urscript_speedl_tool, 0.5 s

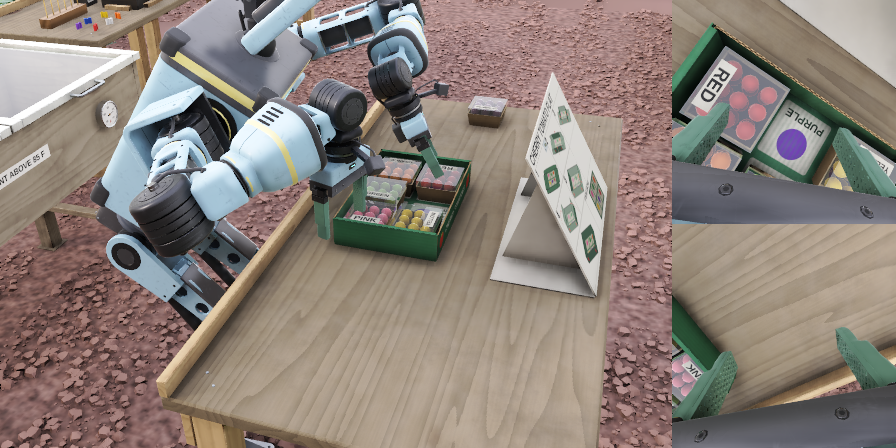R -14 657 1069, 0 100 0, -59 0 -81, 95. L 184 725 1397, 45 89 -7, 0 -8 -100, 100. Base. Camera 1636, -2 53 85, 100 4 0

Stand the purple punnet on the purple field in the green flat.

speedl(in_tool([0.000, 0.000, 0.000, 0.00, 0.00, 0.00]), a=5) # right
rq_move(35) # right
speedl(in_tool([0.099, -0.217, 0.030, 0.17, -0.19, -0.57]), a=5) # left
rq_move(14) # left
set_base([0.000, 0.000, 0.000])
